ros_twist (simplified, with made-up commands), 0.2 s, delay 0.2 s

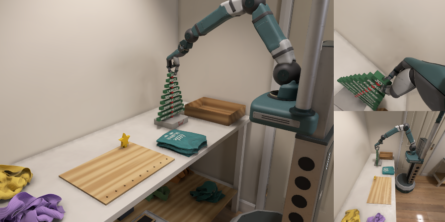R 672 17 1058, -2 0 -100, 100 0 -2, 7, tips 16 31 124, 15 62 125, 7 45 62. Base. Camera -277 1249 1371, 59 -73 -33, -78 -63 0

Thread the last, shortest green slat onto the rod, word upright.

twist: {linear: {x: 0.000, y: 0.000, z: 0.000}, angular: {x: 0.00, y: 0.00, z: 0.00}}
gripper: {position: 0.014}
thumb: {thumb_x: -0.001, thumb_y: -0.023, thumb_z: 0.000}
index: {index_x: -0.001, index_y: 0.026, index_z: 0.000}
middle: {middle_x: 0.000, middle_y: 0.000, middle_z: 0.000}
cmd_vel: {linear: {x: 0.000, y: 0.000}, angular: {z: 0.00}}
